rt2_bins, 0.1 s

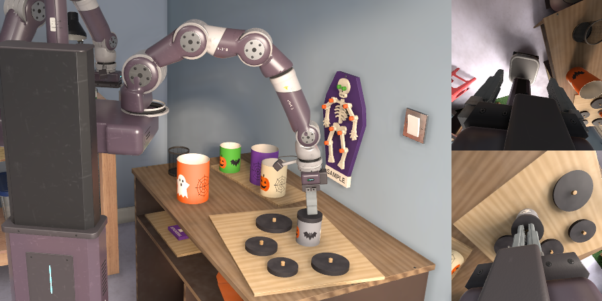R 63 -665 111, 0 -13 -99, -100 0 0, 9. L 413 22 274, 0 0 -100, 0 -100 0, 94. Base. Camera -1471 -548 807, 94 8 -33, 10 -99 3

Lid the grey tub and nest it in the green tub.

0 128 127 123 128 128 128 254 128 128 128 128 128 128 0 128 128 128
